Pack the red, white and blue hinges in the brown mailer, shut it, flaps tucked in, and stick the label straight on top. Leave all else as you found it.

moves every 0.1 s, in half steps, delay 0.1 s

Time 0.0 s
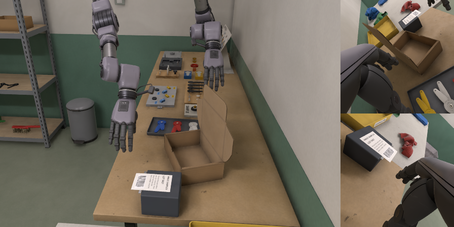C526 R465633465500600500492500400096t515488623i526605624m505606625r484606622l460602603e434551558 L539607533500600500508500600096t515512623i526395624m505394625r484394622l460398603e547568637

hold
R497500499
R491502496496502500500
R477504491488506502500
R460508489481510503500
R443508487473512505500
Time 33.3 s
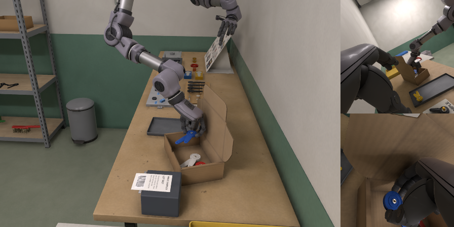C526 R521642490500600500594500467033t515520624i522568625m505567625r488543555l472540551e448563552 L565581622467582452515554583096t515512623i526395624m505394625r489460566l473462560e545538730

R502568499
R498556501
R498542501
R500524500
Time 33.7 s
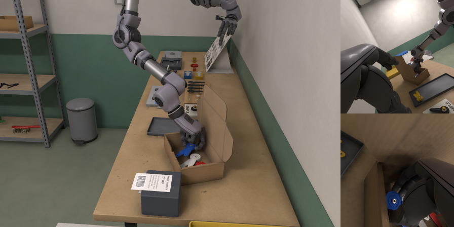C526 R521656490500600500594500467033t515520624i522568625m505567625r488543555l472540551e456565551 L565581622467582453515554583096t515512623i526395624m505394625r489460566l473462560e545538730

hold
hold
hold
Rt501509499i500495499m500496499
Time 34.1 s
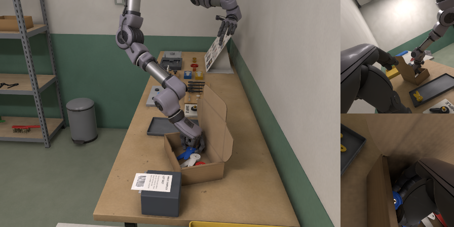C526 R521659490500600500594500467033t515520624i522568625m505567625r488543555l472540551e459565550 L565581622467582453515554583096t515512623i526395624m505394625r489460566l473462560e545538730

R500498500t500503500i500498500m500499500
R500496500t500499500i500501500m500501500
R500492500
R498466501i500501500m500501500
R498436501t500499500i500501500m500501500
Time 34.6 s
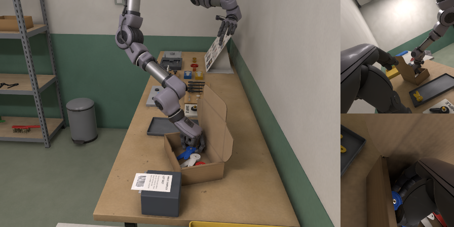C526 R521658490500600500594500467036t515518625i522569625m505569626r488543555l472540551e458565550 L565581622467582453515554583096t515512623i526395624m505394625r489460566l473462560e545538730

R499410498t500497500i500503500m500503500
R501396497500502500500t500494500i501508500m500508500r500499503l500499502
R500390491502506499500t500494500i501510500m500511500r500498506l500499504
R496390484502512499500t500497500r500498508l500499504
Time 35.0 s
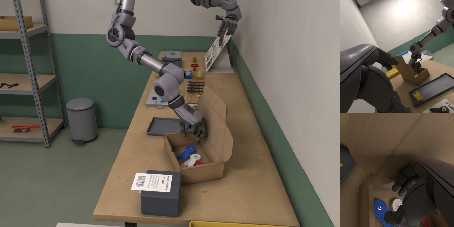C526 R521642489500600499594500466042t515515625i523573625m505572626r488543556l472540551e448563552 L565581622467582453515554583096t515512623i526395624m505394625r489460566l473462560e545538730

R496400471500524500500r500498506l500499505
R499406460500534500500t500501500i500501500r500499505l500499504
R505412457500538500500l500499504
R509418457500538500500
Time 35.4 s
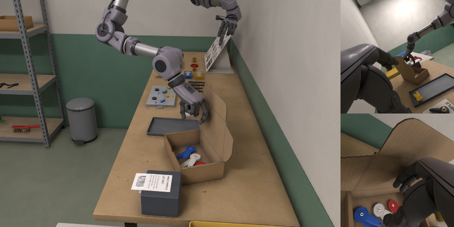C526 R521621484500600500588500452053t515512625i524580625m505581626r489540564l473538557e439559548 L565581622467582453515554583096t515512623i526395624m505394625r489460566l473462560e545538730

R514424459500540500500
R518428461500540500500
R521430462500540500500
R522434464500538500500
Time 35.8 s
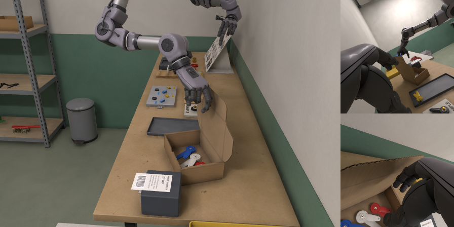C526 R523607477500600500574500433053t515513625i524580625m505581626r489540566l473538560e441558543 L565581622467582453515554583096t515512623i526395624m505394625r489460566l473462560e545538730

R524436465500538500500
R525438466500538500500
R527438466500538500500
R527442466500538500500
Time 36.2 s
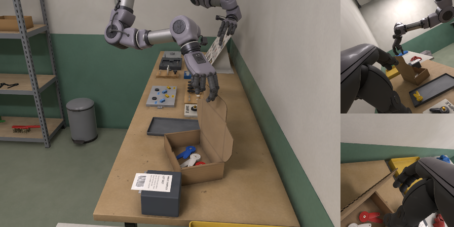C526 R528591469500600500550500413053t515513625i524580625m505581626r489540566l473538560e452560539 L565581622467582452515554583096t515512623i526395624m505394625r489460566l473462560e545538730

R524446469501536502500
R523454475499530503500
R515472485498518501500
hold
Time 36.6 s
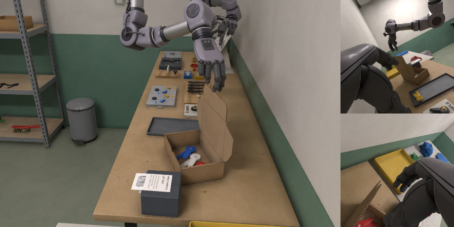C526 R533580463500600500527500404053t515513625i524580625m505581626r489540566l473538560e467560536 L565581622467582452515554583096t515512623i526395624m505394625r489460566l473462560e545538730

hold
hold
R500500500 B500499500
B500490500
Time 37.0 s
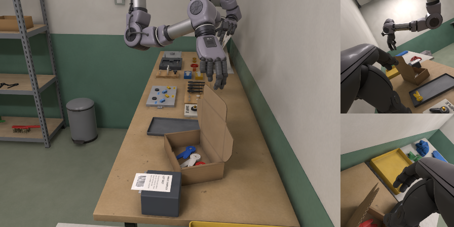C526 R534579462500600500524500403053t515513625i524580625m505581626r489540566l473538560e470561536 L565581622467582453515554583096t515512623i526395624m505394625r489460566l473462560e545538730

B500475499
B499460499
B499452499
B499453499
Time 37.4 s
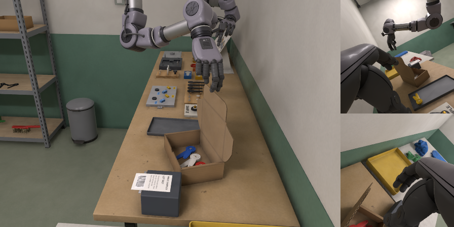C526 R530579457500600500524500403053t515513625i524580625m505581626r489540566l473538560e464561529 L562581617467582453515554583096t515512623i526395624m505394625r489460566l473462560e540538723

B500464499
B500482500
hold
hold
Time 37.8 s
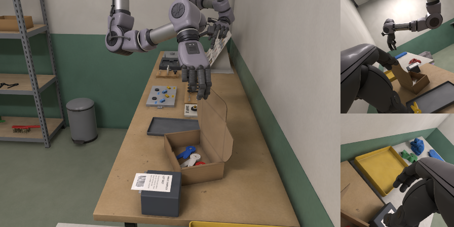C526 R519579442500600500524500403053t515513625i524580625m505581626r489540566l473538560e455560516 L551581601467582453516554583096t515512623i526395624m505394625r489460566l473462560e531538711

hold
hold
hold
R500532500
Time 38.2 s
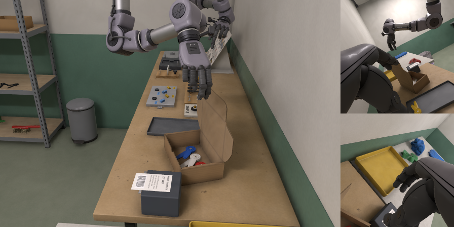C526 R520579443500600500524500403053t515513625i524580625m505581626r489540566l473538560e456561517 L552581603467582453516554583096t515512623i526395624m505394625r489460566l473462560e532538711

R500566500
R498598501
R497608499
R498612501
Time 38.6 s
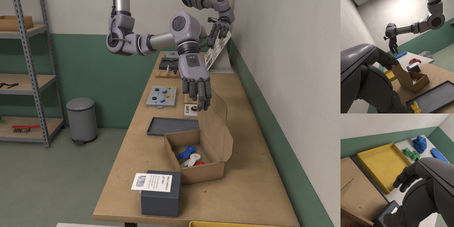C526 R520590443500600500524500403053t515513625i524580625m505581626r489540566l473538560e455562520 L552581603467582453516554583096t515512623i526395624m505394625r489460566l473462560e532538711

R500612500
R500614500
R497614499
R498606501
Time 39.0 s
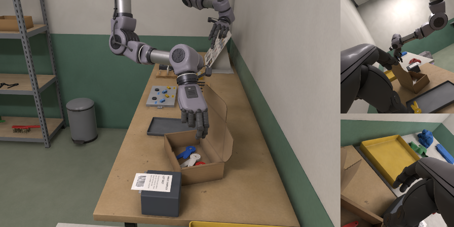C526 R520614443500600500524500403053t515513625i524580625m505581626r489540566l473538560e457564526 L552581602467582453516554583096t515512623i526395624m505394625r489460566l473462560e532538711

R500596500
R502580499
R500560500
R500532500
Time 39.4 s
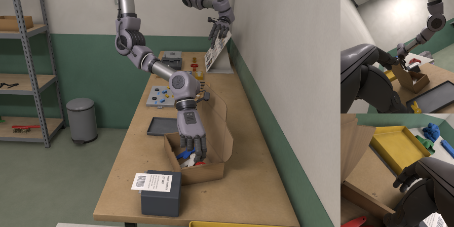C526 R519634443500600500524500403053t515513625i524580625m505581626r489540566l473538560e463565527 L552581602467582453516554583096t515512623i526395624m505394625r489460566l473462560e532538711

R500510500500500500500
hold
hold
R500516500t500502500i500498500m500498500
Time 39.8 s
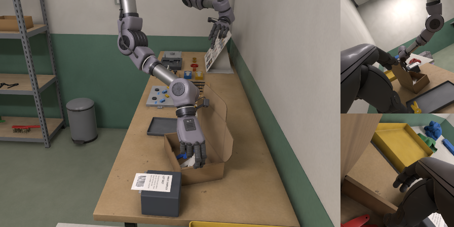C526 R519638443500600500524500403053t515513625i524580625m505581626r489540566l473538560e464564527 L552581602467582453516554583096t515512623i526395624m505394625r489460566l473462560e532538711

R500534500t500505500i500495500m500494500
R500542500
R502540499t500505500i500495500m500494500
R499536498t500504500i499495500m500494500
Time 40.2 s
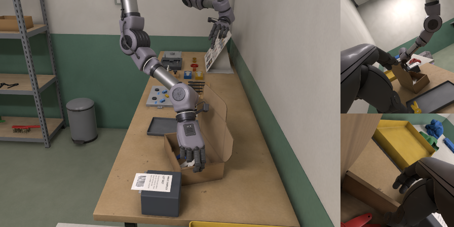C526 R519642443500600500524500403047t515516625i523577625m505577626r489540566l473538560e467564526 L552581602467582453516554583096t515512623i526395624m505394625r489460566l473462560e532538711

R500528500t500504500i500495500m500494500
R500516500t500504500i499495500m500494500
Rt500505500i499495500m500494500
Rt500505500i499494500m500494500
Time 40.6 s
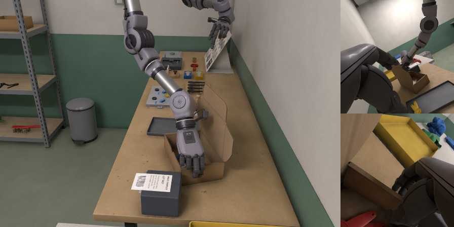C526 R519649443500600500524500403034t515521625i523571625m505569626r489540566l473538560e471563524 L552581602467582453516554583096t515512623i526395624m505394625r489460566l473462560e532538711

Rt500505500i499494500m500494500
Rt500505500i499494500m500494500
Rt500506500i499494500m500494500
Rt500506500i499494500m500494500
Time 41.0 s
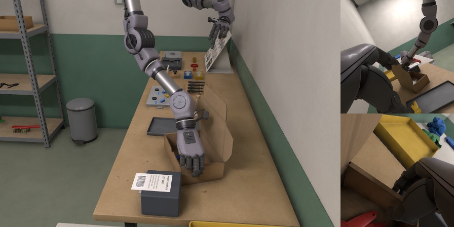C526 R520649442500600500524500403021t515527625i522564626m505562626r489540566l473538560e471562524 L552581602467582453516554583096t515512623i526395624m505394625r489460566l473462560e532538711

R500500500500498500500t500505500i499494500m500494500
R507500501500484500500t500506500i499494500
R513500502500470500500t500506499i499494499m500500499
R517498502500462500500t500502499i500497499m500498499
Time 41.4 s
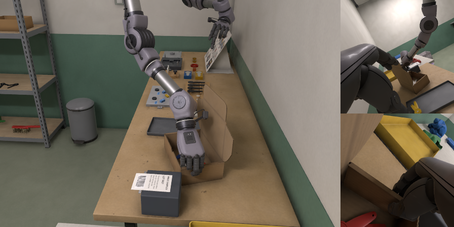C526 R520649443500600500528500404008t515533625i521557626m505556626r489540566l473538560e471562524 L552581602467582453516554583096t515512623i526395624m505394625r489460566l473462560e532538711

R517500502500460500500t501509497i500495498m500494498r500500499l500500499
R520498503500460500500t502517494i499491496m500491496r500500497l500500497
R522498502500460500500t502521492i499489495m500490495
R523498506500460500500r500500497
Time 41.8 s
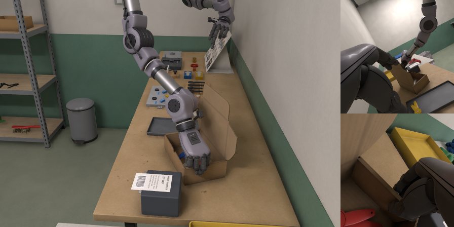C526 R523649443500600500550500413006t515534625i521556626m505553625r489540565l473538559e470562522 L552581602467582453516554583096t515512623i526395624m505394625r489460566l473462560e532538711

R526500507500458500500i499488495r500500497l500500498
R529500512500458500500l500500498
R532498515500460500500t500520493r500500497l500500498
R533498519500460500500r500501497l500500498
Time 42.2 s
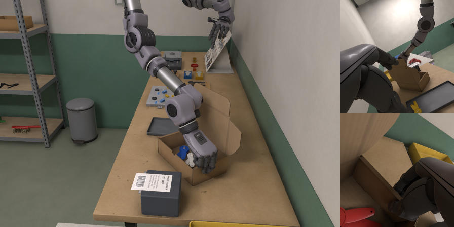C526 R529649445500600500575500433004t516535624i521556625m505552625r489540561l473538556e472560519 L552581602467582453516554583096t515512623i526395624m505394625r489460566l473462560e532538711

R533498521500460500500
R531500524500458500500r500501498l500501498
R532498526502458499500
R528500528502460499500m500492496r500501498l500501498
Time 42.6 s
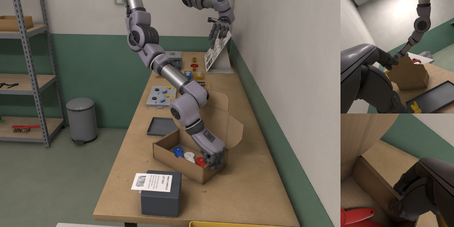C526 R535649449500600499590500457004t515535624i521556625m505552625r488541558l473538553e476558516 L552581602467582453516554583096t515512623i526395624m505394625r489460566l473462560e532538711

R525498530500460500500
R522500534500460500500
R521500536501460502500r500501499l500501499
R519500537500460500500
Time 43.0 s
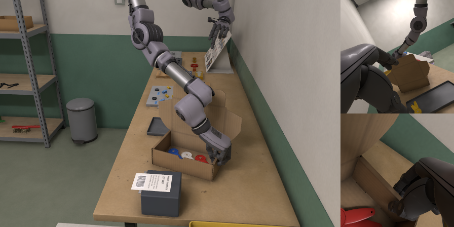C526 R541649456500600500599500483004t515535624i521556625m505552625r488542556l473539552e480556514 L552581602467582453516554583096t515512623i526395624m505394625r489460566l473462560e532538711

R518498538500460500500
R512500541500458500500
R512498541502460499500
R507500544503460501500
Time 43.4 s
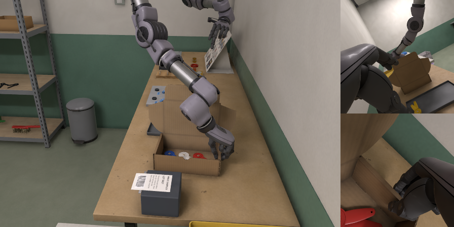C526 R544649464500600499599500512004t515535624i521556625m505552625r488543555l472540551e484554513 L552581603467582453516554583096t515512623i526395624m505394625r489460566l473462560e532538711

R504500543501460502500
R502498542500460500500
R498498544500460500500
R494500544500460500500
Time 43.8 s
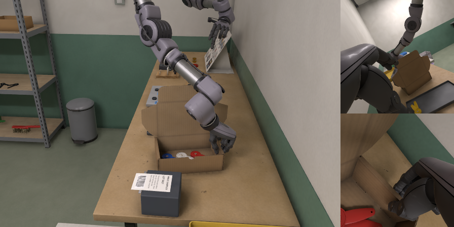C526 R545649472500600500592500539004t515535624i521556625m505552625r488543555l472540551e487553513 L552581602467582453516554583096t515512623i526395624m505394625r489460566l473462560e532538711

R492500545500460500500
R489500544501460502500
R486500543501460502500
R486498539500460500500
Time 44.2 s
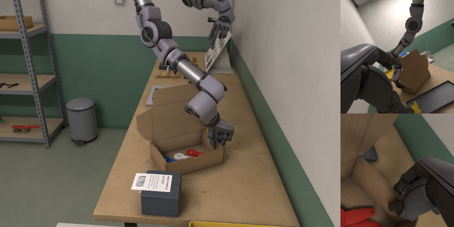C526 R543649482500600500578500563004t515535624i521556625m505552625r488543555l472540551e487554516 L552581602467582453516554583096t515512623i526395624m505394625r489460566l473462560e532538711

R482498539502460499500
R477500539503460501500
R477500537501460502500
R473500534500460500500
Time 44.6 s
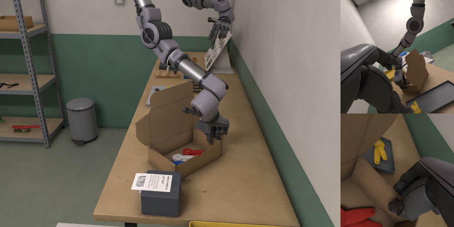C526 R540649489500600500557500582004t515535624i521556625m505552625r488543555l472540551e487555519 L552581602467582453516554583096t515512623i526395624m505394625r489460566l473462560e532538711

R472500533500460500500t499520492l500501500
R469500532501460502500
R470498529501462502500
R470500525500464500500
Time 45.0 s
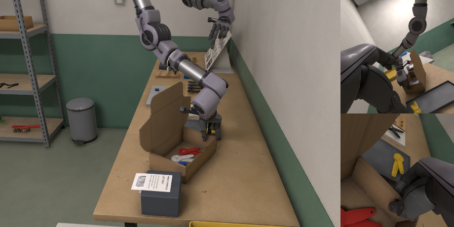C526 R534649496500600500532500595004t515535624i521556625m505553625r488543555l472540551e486558523 L552581602467582453516554583096t515512623i526395624m505394625r489460566l473462560e532538711

R472500519500468500500
R484500513
R494500505501492502500
hold
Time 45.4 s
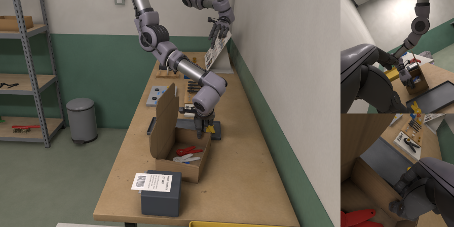C526 R529649500500600500511500599004t514535624i521556625m505553625r488543555l472541551e484560527 L552581602467582453516554583096t515512623i526395624m505394625r489460566l473462560e532538711

R503498496500500500500
Rt501515495i499491497m500493497 Lt500498501i500501501m500502500
Rt500505499i500497499m500498499 Lt500495501i500505501m500505500
R500498500t500499500i500501500m500501500 Lt500492501i499508501m500508500
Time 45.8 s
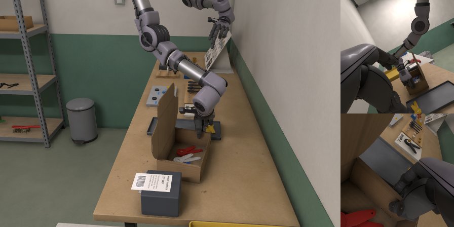C526 R529649500500600500510500599004t514535624i521556625m505553625r488543555l472541551e485560526 L552581602467582453516554583096t515512623i526395625m505394625r489460566l473462560e532538711

R500496500 Lt500490501i499509500m500510500
R500490500i500501500m500501500 Lt500490500i499506499m500511500
R500466500t500500499i500501500m500501500 Lt500489500m500511500
R500436500500502500500t500498500i500503500m500503500 Lt500489500i500504499m500511500
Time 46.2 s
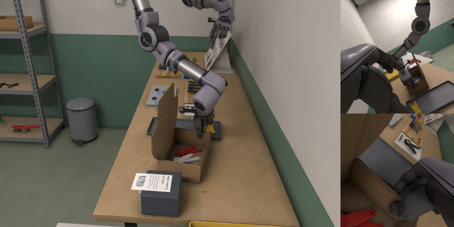C526 R529648500500600500510500599008t514533624i521558626m505555625r488543555l472541551e484560527 L552581602467582453516554583079t515501625i525407627m505405625r489460566l473462560e532538711

R497410499504510500500t500493500i501507500m500509500r500499503l500499502 Lt500494500i499506499m500511500
R497400499509518500500t500491500i501510500m500512500r500499505l501498505 Lt500495500i499509500m500505500
R497406499512526501500t500489500i501511500m500513500r500499505l501497505 Lt500496500i500504500m500504500
R496424502513532500500t501489500i501511500m500512500r500499505l500498506 L501500502500498500500t500496500i500505500
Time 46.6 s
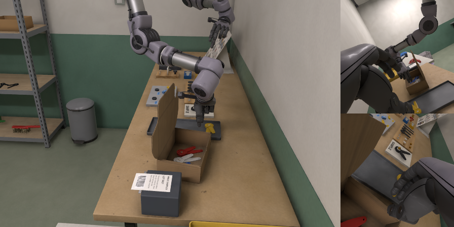C526 R528632500501600502517497599021t514528624i522564626m505563625r488542558l472540553e474564529 L552581602467582453516554583060t515491624i524414625m505418625r489460566l473462560e532538711

R494434505515538499500t501489500i501511500m500512500r500499505 L507500505503486505500t500497500i500502500m500503500
R490440507517538498500t500491500i501509500m500510500r500499505l500500503 L515502508504474512500t500486499i499508500m500508499r500500498l500500498
R488446511517536498500t500495500 L520504512503466514500t500499500i500502500m500501500r500500501l500500499
R486448512517538498500 L523504513503464514500m500498500r500500501
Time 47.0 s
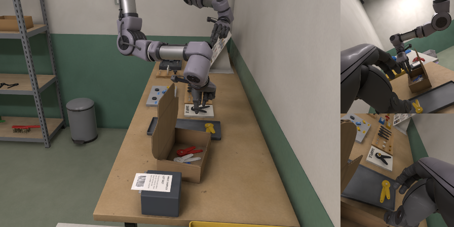C526 R527617501502599511540489591048t515515624i523577626m505578625r489541564l473538559e462564527 L553581603468581451506553584050t515485624i524419626m505421625r489460566l473462560e533534714

R483452516517536498500i500501500 L520502512505466513500r500500501l500500501
R483452516518536500500 L519502510505466513500
R481454515517536498500 L519502510505464513500
R482456516517538498500 L520502512505464513500
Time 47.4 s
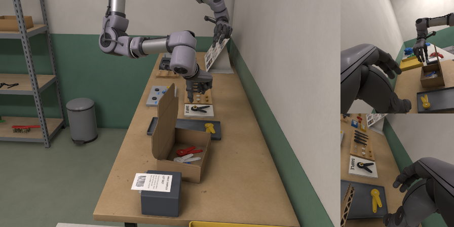C526 R524607505507598521561479576052t515513624i523580626m505580625r489540566l473538559e446563523 L558581606473580446480550584052t515486624i523420625m505420625r489460566l473462559e534525719

R480456517517538498500 L520502512505466513500
R480458517515536499500 L519504510503466514500
R480458517515536499500 L519502510503464514500
R480460517515536499500 L517502511505464513500
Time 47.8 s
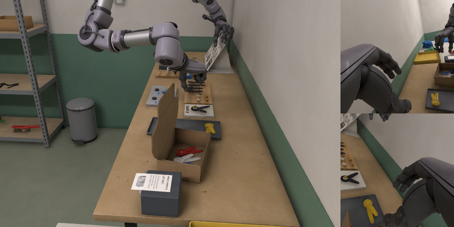C526 R521598508514595528578472555052t515513624i523580626m505580625r489540566l473538559e427556520 L562582608478579442455545578052t515487624i523420625m505420625r489460566l473462560e527525721

R482462518517538498500 L520502512505464513500
R482464518516538496500 L522504511506464515500
R480470517515536499500 L520504512506464515500
R480474517515536499500 L519504510505466513500
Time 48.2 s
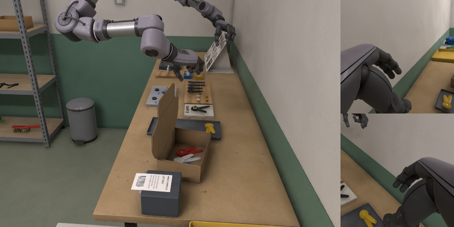C526 R517589512523591534589466529052t515513624i523580626m505580625r489540566l473538559e410545516 L566582610484578440433537565052t515487624i523420625m505420625r489460566l473462560e510530717

R482476518514536497500 L513504507504478507500
R482480518514536497500
R484484517515536499500
R484488517515536499500
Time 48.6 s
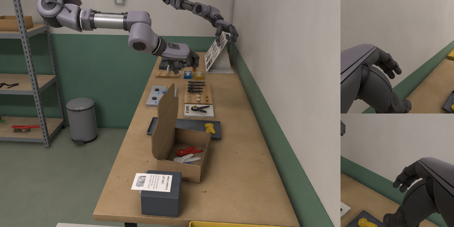C526 R513584516533587536593464503052t515513624i523580626m505580625r489540566l473538559e399533515 L569582612489579439422531554052t515487624i523420625m505420625r489460566l473462560e501535712

R484492517514536497500
R484494517514536497500
R484498517515538499500
R483502516515536499500
